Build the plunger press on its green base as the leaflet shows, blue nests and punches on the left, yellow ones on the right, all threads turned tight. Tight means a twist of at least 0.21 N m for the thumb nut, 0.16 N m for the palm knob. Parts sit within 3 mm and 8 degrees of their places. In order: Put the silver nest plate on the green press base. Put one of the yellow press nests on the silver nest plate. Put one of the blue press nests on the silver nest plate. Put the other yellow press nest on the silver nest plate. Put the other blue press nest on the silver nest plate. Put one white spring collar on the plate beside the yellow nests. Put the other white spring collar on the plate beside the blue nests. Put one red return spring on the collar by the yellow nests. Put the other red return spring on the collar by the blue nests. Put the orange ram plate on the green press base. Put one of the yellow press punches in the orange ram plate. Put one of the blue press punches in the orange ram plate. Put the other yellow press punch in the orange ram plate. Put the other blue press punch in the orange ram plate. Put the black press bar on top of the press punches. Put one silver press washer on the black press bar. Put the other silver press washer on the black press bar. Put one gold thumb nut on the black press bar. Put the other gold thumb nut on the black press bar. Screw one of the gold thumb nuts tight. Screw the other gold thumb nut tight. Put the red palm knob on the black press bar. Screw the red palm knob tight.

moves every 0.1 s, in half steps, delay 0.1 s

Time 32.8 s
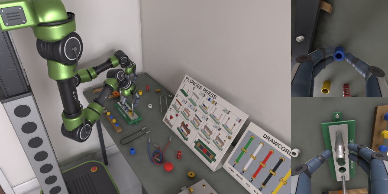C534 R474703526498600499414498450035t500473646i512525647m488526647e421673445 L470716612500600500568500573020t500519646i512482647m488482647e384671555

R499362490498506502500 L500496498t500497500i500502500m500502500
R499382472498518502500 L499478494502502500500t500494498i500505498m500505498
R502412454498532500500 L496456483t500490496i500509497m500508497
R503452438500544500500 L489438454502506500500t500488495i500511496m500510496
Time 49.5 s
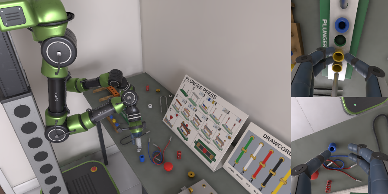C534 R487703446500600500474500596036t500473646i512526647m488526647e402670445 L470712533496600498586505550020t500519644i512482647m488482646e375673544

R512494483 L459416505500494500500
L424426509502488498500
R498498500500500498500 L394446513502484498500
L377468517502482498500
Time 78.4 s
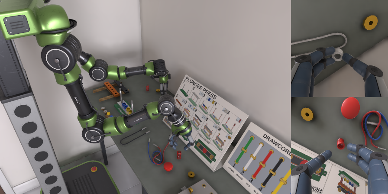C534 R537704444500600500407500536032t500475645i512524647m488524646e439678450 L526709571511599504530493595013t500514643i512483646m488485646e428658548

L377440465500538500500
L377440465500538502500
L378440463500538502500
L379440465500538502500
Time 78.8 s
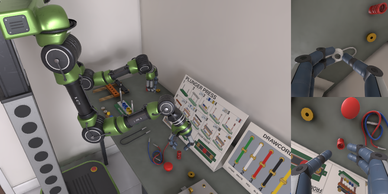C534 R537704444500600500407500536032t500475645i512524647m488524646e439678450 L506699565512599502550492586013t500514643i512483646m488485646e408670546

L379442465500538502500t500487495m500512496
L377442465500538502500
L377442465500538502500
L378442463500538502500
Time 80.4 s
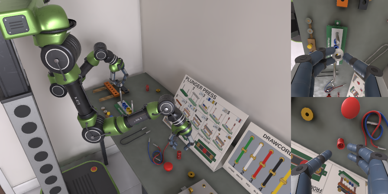C534 R537704445500600500407500536032t500475645i512524647m488524646e439678450 L459679551510599496586493550013t500515644i512483645m488485645e371679545

L496532514498500514500
L495536511499500512500
L495536505
L496536503
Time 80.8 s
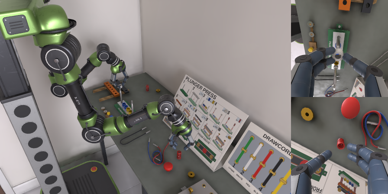C534 R537704445500600500407500536032t500475645i512524647m488524646e439678450 L459684553503600495586500550013t500515644i512483645m488485645e372679545

L498536500
L498540500
L498550500
L498560500
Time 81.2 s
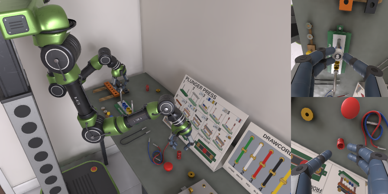C534 R537704444500600500407500536032t500475645i512524647m488524646e439678450 L459691553501600495586501550013t500515644i512483645m488485645e369679545

L498572500
L498576500i500514495
L498572502
L498560502
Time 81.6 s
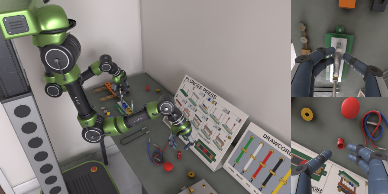C534 R537704445500600500407500536032t500475645i512524647m488524646e439678450 L459702553501600495586501550013t500515644i512483645m488485645e363679545

L498542502
L498526500
L498514500
hold
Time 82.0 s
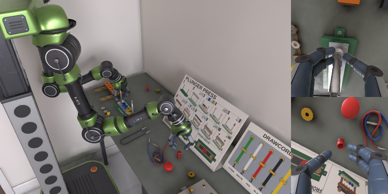C534 R537704445500600500407500536032t500475645i512524647m488524646e439678450 L459710553501600495586501550013t500515644i512483646m488485645e360679545

hold
hold
R496514500t500501501i500498500m500498500 Lt500490496i500512495m500508497
R496530500t500502500i500497500 Lt500496499i500505498m500503499
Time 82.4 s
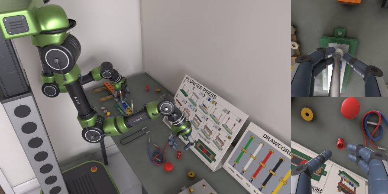C534 R537704445500600500407500536032t500475645i512524647m488524646e439678450 L459711553502600495586501550013t500515644i512483645m488485645e359679545

R494540497t500509497i500491498m500492498 Lt500501500i500499500m500499500
R496536498t500504499i500497499m500498499 Lt500502500i500498500m500498500
R496530500t500499501i500501500m500500501 Lt500503500i500497500m500497500
R498524500 Lt500503500i500496500m500496500
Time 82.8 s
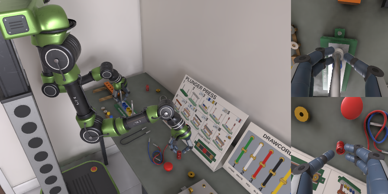C534 R536710444500600500407500536021t500481644i512518646m488519645e437678450 L459711553502600495586501550018t500517644i512481646m488483646e359679545

Lt500507500i500494500m500494500
R498506500 Lt500507501i500496501m500494501
hold
Lt500503501
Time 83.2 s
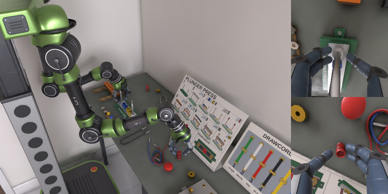C534 R536713444500600500407500536027t500478646i512521646m488521647e436678450 L459711553502600495586501550030t500524645i512476646m488477646e359679545

hold
Lm500499500
Rt500505500i500496500m500494500 L498486500m500501500
L498462500m500501500
Rt500505500i500496500m500494499 L498430500
Rt500505500i500496500m500496499 L498400500
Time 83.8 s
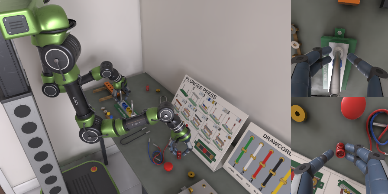C534 R536713444500600500407500536021t500481646i512519646m488518647e436678450 L459709553502600495586501550032t500525646i512475647m488476646e360679545

Rt500501499i500499500m500498499 L498380500
Rt500507497i500495498m500494498 L500370500m500499500
R496488503t500512494i500491496m500489496 L511374507500498502500
R489468511500498500500t500508497i500494498m500493498 L530386518500496502500
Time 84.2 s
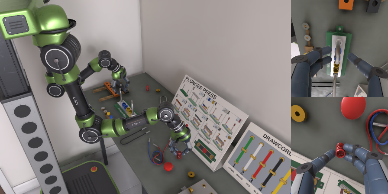C534 R536713444500600500407500536014t500484645i512516646m488515646e436678450 L459691553502600495586501550032t500526646i512475647m488477646e368679545

R474450531500490500500t500509497i500493498m500492498 L554426535502494502500
R452442561500480500500t500511496i500490497m500490497 L575482549502492502500
R433442587500472500500t500513495i500489496m500489496 L583530564504490502500
R422442599500466500500t500514494i500488495m500488495 L586552575504488500500
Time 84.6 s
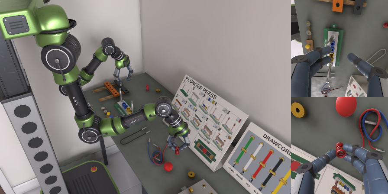C534 R533707449500600500405500532011t500486644i512515646m488513646e434678450 L467677558501600496585501553033t500526646i512475647m488476647e386677546

R417444605502464500500t500515494i500487495m500487495 L582556587504488498500
R417446605502464502500 L577554596504488498500
R417448605502464502500t500514494m500488495 L574550602504490498500
R417448605500466502500t500513495i500488496 L572546605504490498500
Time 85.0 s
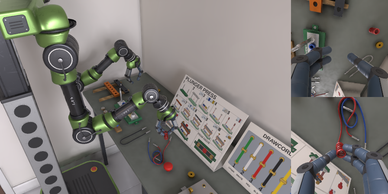C534 R520698466501600500401501513010t500487644i512515646m488512646e426679450 L481686571500600497581502558033t500526646i512475647m488476647e394675550

R417448605500464500500 L568548603504490498500
R417448605502464500500t500511496i500489496m500490496 L562554600504490498500
R417446605502464502500 L552562583504492498500
R417446607502464502500t500510496i500490496m500491496 L537566561502494498500
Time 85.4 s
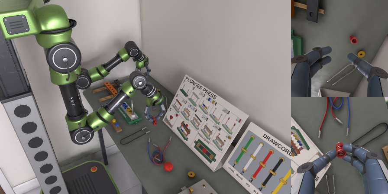C534 R506689483501600499400501492010t500487644i512515646m488512646e423679449 L493694589500600499578501563033t500526646i512475647m488476647e403672555

R417446607502466502500i500491496 L522556535502496498500
R417448607502466502500t500509497i500491497m500492497 L508536515
R417448605502464502500
R417448605502464502500
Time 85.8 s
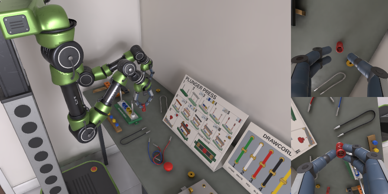C534 R492680501501600499404500472010t500486644i512515646m488512646e426679451 L498704597500600500576500565033t500526646i512475647m488476647e406670558

R422458597502466500500i500492497
R433474585502472500500m500493497
R452490561502480502500
Rt500508497i500493497
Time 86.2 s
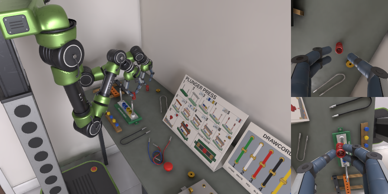C534 R480673517501600500411501454011t500486645i512515646m488512646e430678459 L498704597500600500576500565033t500526646i512475647m488476647e406670558

R488498513
hold
hold
hold
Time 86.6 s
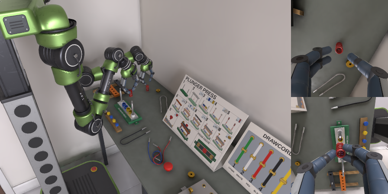C534 R476673522500600500414500450011t500486645i512515646m488512646e430678461 L498704597500600500576500565033t500526646i512475647m488476647e405670558

hold
hold
R500500498
hold
hold
R498500498
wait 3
R503512492496500500500
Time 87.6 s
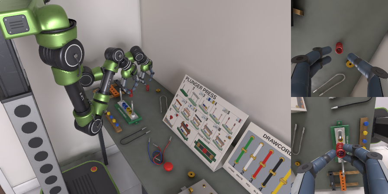C534 R477673521500600500414500450011t500486645i512515646m488512646e430678460 L498704597500600500576500565033t500526646i512475647m488476647e405670558

R506526487492500501500
R506538485
R503540488496500502500
R501538494
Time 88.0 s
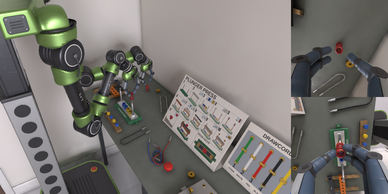C534 R478678520499600497414497450011t500486645i512515646m488512646e429679459 L498704597500600500576500565033t500526646i512475647m488476647e405670558

R498538498
R498540500
R498546500
R498560500500500500500
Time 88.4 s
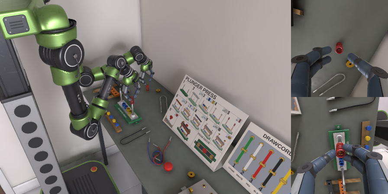C534 R478684519499600496414497450011t500486645i512515646m488512646e426679454 L498704597500600500576500565033t500526646i512475647m488476647e405670558

R498572500
R498576498
R498570498
R498552498
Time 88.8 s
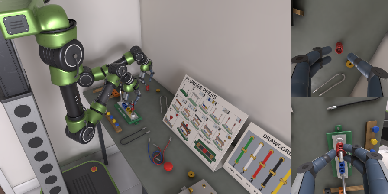C534 R478696519498600496414497450011t500486645i512515646m488512646e423679448 L498704597500600500576500565033t500526646i512475647m488476647e405670558

R498536498
R500518500
hold
hold
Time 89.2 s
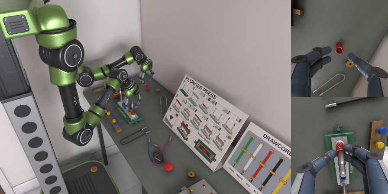C534 R478702519498600496414497450011t500486645i512515646m488512646e421679445 L498704597500600500576500565033t500526646i512475647m488476647e405670558

hold
Rt500507498i500494498m500494498 L500514500t500497500i500503500m500503500
Rt500502499i500498499m500498499 L502528500t500494498i500504499m500504499
Rt500499500i500501500m500501500 L502538500t500498500i500503500m500502500
Rt500498500i500502500m500502500 L502536500t500494498i500505499m500505499
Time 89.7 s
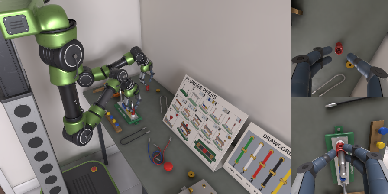C534 R478703519499600496414497450011t500485645i512515646m488512646e421679445 L498706597500600500576500565028t500523645i512477646m488478646e405671558

Rt500497500i500503500m500503500 L500530500t500501500i500499500m500499500
Rt500496500i500504500m500504500 L498526500t500501501i500499501m500500501
Rt500493500i500507500m500509500 Li500498501
Ri500505500
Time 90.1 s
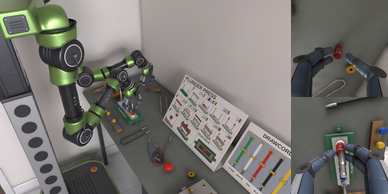C534 R478703519499600496414497450018t500482645i512518646m488516646e421679445 L499712597500600500576500565025t500521645i512479646m488479646e405671558

hold
L498500498
hold
hold
hold
